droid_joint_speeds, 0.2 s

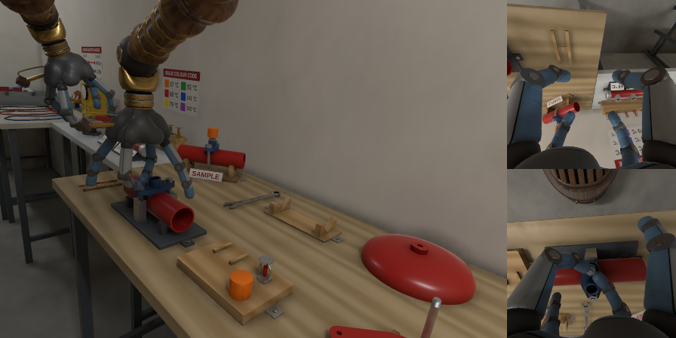R joints 22 52 -113 91 50 -72 42, 491 47 975, 0 0 -100, 75 66 0, 13, tips 0 -16 163, 115 0 177, 1 16 163, -116 0 177. L joints -63 49 127 123 -16 -75 -120, 499 406 1087, 39 15 -91, -70 69 -19, 110, tips 0 65 179, 64 0 179, 0 -65 179, -65 0 178. Torso joints 721. Base. Camera 199 -593 1238, 69 67 -29, 71 -69 9

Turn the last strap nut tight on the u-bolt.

[-0.14, 0.18, -0.15, -0.03, 0.15, 0.14, -0.88, 0.94, 0.000, -0.040, 0.025, 0.000, 0.000, 0.000, 0.015, 0.050, 0.030, 0.000, 0.000, 0.000, 0.00, 0.00, 0.00, -0.01, 0.00, 0.00, 0.00, 0.44, 0.000, 0.000, 0.000, 0.000, 0.000, 0.000, 0.000, 0.000, 0.000, 0.000, 0.000, 0.000, 0.000, 0.000, 0.000, 0.00]
